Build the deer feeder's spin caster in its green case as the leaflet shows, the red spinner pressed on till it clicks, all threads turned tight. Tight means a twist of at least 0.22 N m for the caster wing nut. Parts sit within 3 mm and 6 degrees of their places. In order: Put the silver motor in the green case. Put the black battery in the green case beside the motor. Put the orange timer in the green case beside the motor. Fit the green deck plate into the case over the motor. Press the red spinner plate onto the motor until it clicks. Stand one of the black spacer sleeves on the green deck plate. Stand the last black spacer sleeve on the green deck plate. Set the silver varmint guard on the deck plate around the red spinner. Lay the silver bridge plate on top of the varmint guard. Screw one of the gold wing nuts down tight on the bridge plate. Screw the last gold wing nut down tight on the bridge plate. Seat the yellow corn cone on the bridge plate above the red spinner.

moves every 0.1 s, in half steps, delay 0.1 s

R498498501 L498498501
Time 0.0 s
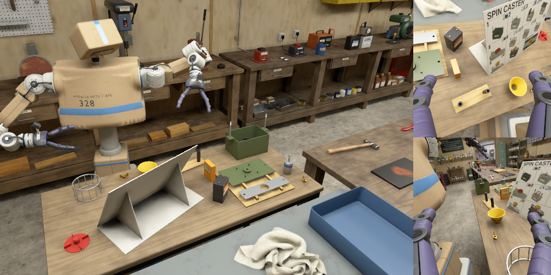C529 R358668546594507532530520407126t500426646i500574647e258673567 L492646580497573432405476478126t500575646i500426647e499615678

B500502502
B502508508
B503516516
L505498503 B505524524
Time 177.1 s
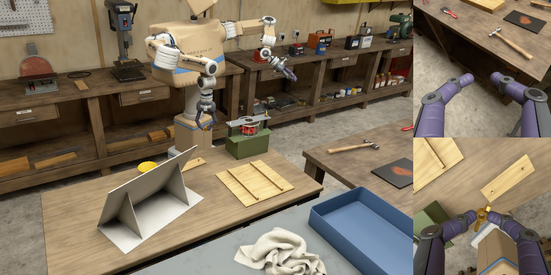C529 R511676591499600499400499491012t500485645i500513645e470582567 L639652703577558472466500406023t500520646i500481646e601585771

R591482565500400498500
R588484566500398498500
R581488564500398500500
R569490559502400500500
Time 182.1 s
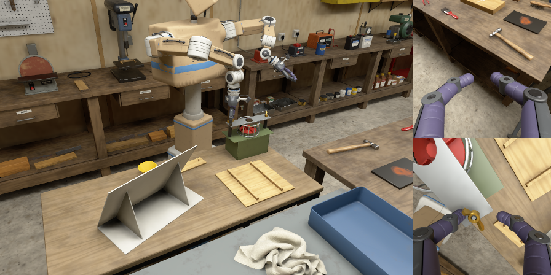C529 R541677606500600500481500402045t500467647i500528646e497580587 L639652703577557472466500406023t500520646i500481646e601585770

R497498462t500501500
R483498463t500503499
R471498470t500504499
R462498480t500506499
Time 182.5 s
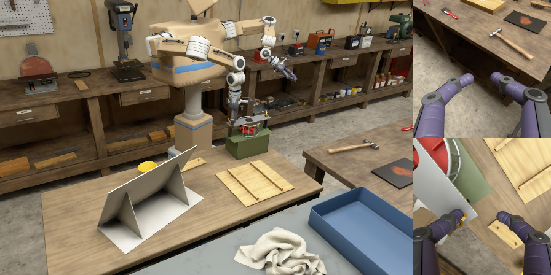C529 R539677600500600500481500402046t500466647i500528646e494580583 L639652703577557472466500406023t500520646i500481646e601585770

R456498495t500507499
R456498511
R464498526
R478498536
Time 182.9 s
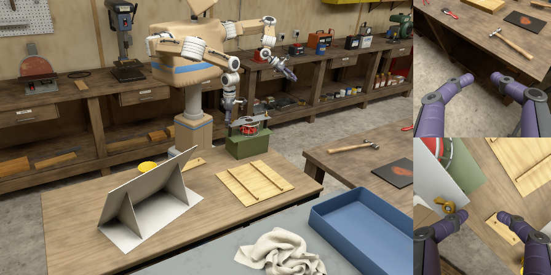C529 R532677601500600500480500402038t500474646i500528646e490579580 L639652703577557472466500406023t500520646i500481646e601585771

R494498540e520498520
R509498537t500497500
R522498528t500496500
R530498518t500495501
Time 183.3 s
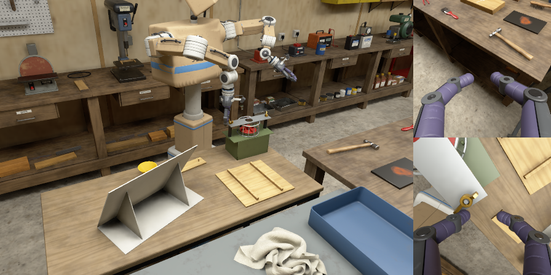C529 R533677608500600500481500402037t500474645i500528646e494579584 L639652703577557473466500406023t500520646i500481646e601585771

R532498502t500495501
R532498488t500495501
R525498475t500496501
R515498467
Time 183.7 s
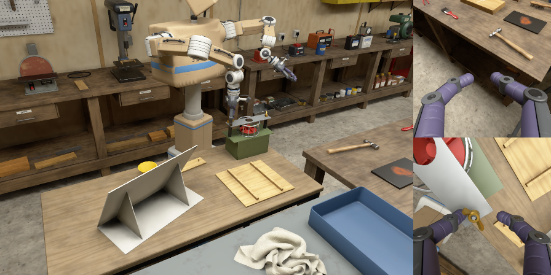C529 R540677606500600500481500402044t500468646i500528646e497579587 L639652703577557472466500406023t500520646i500481646e601585770

R497498462t500501500
R485498463
R471498470t500504499
R461498482t500506499
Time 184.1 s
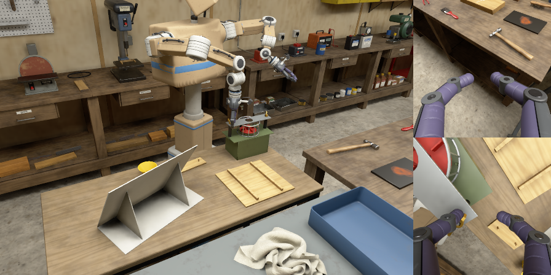C529 R539677600500600500481500402047t500465647i500528646e494579584 L639652703577557472466500406023t500520646i500481646e601585770

R458498495t500507499
R456498509t500506499
R464500526t500504499
R477500535
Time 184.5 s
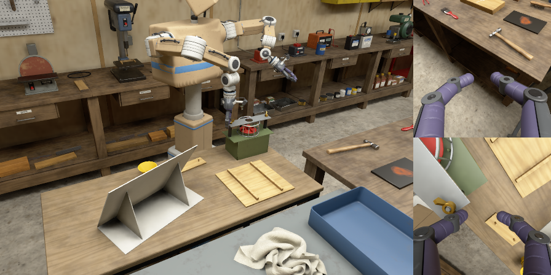C529 R532677601500600500480500402038t500474645i500528646e490578580 L639652703577557472466500406023t500520646i500481646e601585771

R494500540
R507498539t500497501
R521498530t500495501
R530498518t500494502
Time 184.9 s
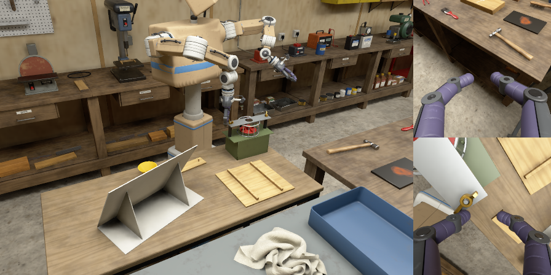C529 R533677608500600500481500402037t500475645i500528646e494579583 L639652703577557473466500406023t500520646i500481646e601585771

R534498503t500494501
R534498488t500495501
R525498475
R513498466
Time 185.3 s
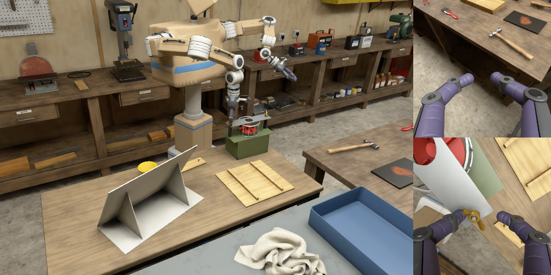C529 R540677607500600500481500402044t500468646i500528646e497580587 L639652703577557472466500406023t500520646i500481646e601585770

R497498462
R485498463t500502500
R473498470t500504500
R462498480t500506499
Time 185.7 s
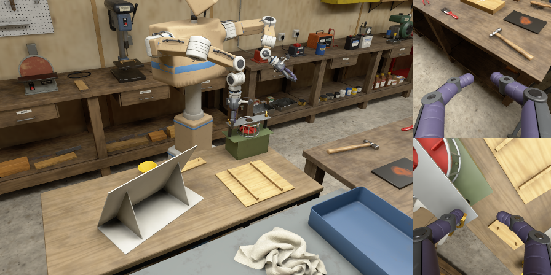C529 R539677600500600500481500402047t500465647i500528646e494579584 L639652703577557472466500406023t500520646i500481646e601585770

R456498495t500507499
R456498509
R463498524t500504499
R475500535
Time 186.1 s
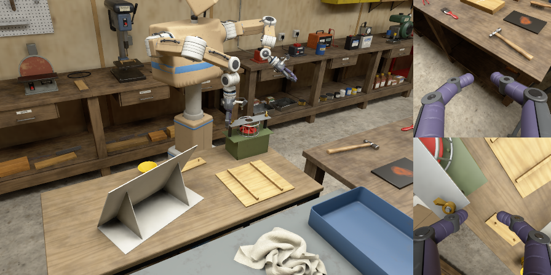C529 R532677601500600500480500402038t500474645i500528646e490579580 L639652703577557472466500406023t500520646i500481646e601585771

R494500540t500499500
R508500539t500497501
R517498529t500495501
R522498518t500494501
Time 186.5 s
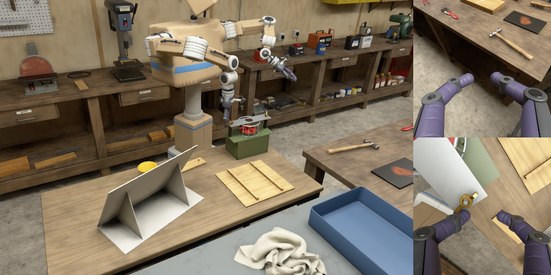C529 R533677608500600500481500402037t500474645i500528646e494579583 L639652703577557473466500406023t500520646i500481646e601585771

R521498507t500494501
R516498502
Rt500496501
hold
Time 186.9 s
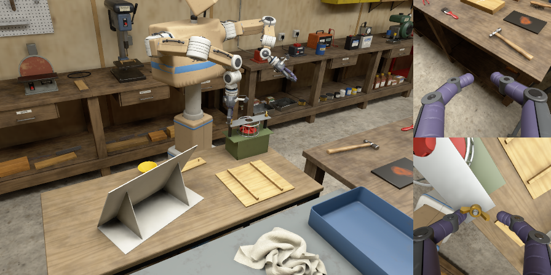C529 R537677609500600500481500402043t500469646i500528646e496580586 L639652703577557472466500406023t500520646i500481646e601585770

R498496500
Rt500499500
R498498500500508500500t500506500i500494500
R495500503500550500500t500513500i500489500
R492502506500596500500t500513499
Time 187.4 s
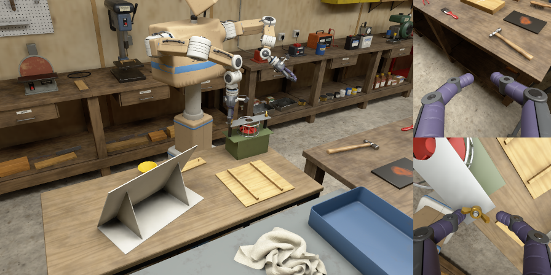C529 R537677609500600500468500405035t500472647i500524647e496581586 L639652703577557472466500406023t500520646i500481646e601585770

R492502506500622500500t500511496i500487496
R495500505498628500500t500524490i500469486e503518503
R497498503498626500500t500529486i500463479e506504508
R499498504500628500500t500527487e508496510
